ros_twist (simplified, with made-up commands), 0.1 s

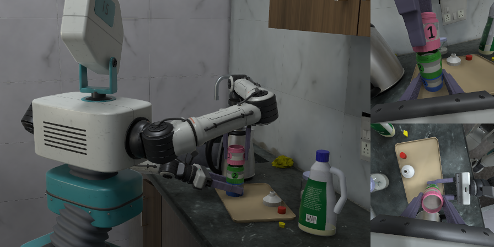R 528 -215 147, 0 0 -100, -43 90 0, 62. L 533 -220 31, 63 -71 -31, -75 -66 0, 62. Base. Camera -936 -980 657, 81 54 -23, 56 -83 1

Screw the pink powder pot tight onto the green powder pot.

right_twist: {linear: {x: 0.000, y: -0.001, z: -0.011}, angular: {x: 0.00, y: 0.00, z: 0.04}}
right_gripper: {position: 0.054}
left_twist: {linear: {x: 0.000, y: 0.000, z: 0.000}, angular: {x: 0.00, y: 0.00, z: 0.00}}
left_gripper: {position: 0.054}
cmd_vel: {linear: {x: 0.000, y: 0.000}, angular: {z: 0.00}}
